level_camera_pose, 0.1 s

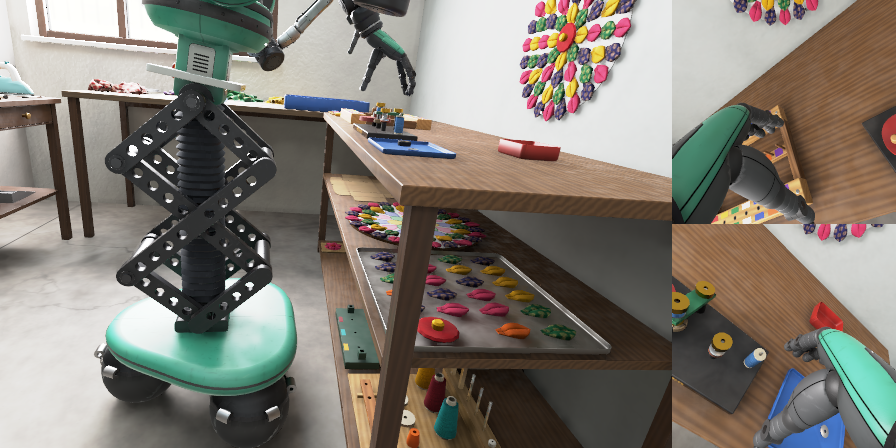R 127 -17 1093, 0 100 0, 98 0 17, 96, tips 15 -12 123, 21 106 124, 4 106 125, -13 107 122, -28 104 102. L 96 -135 1492, 0 100 0, -99 0 -17, 96, tips 15 12 123, 21 -106 124, 4 -106 125, -13 -107 122, -28 -104 102. Base. Camera 916, 3 31 95, 100 -9 0
R532496523500600500598500517096t500500500i500500500m500500500r500500500l500500500 L524466623500600500401500483096t500500500i500500500m500500500r500500500l500500500 B500500500

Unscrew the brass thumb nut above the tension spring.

B532544483
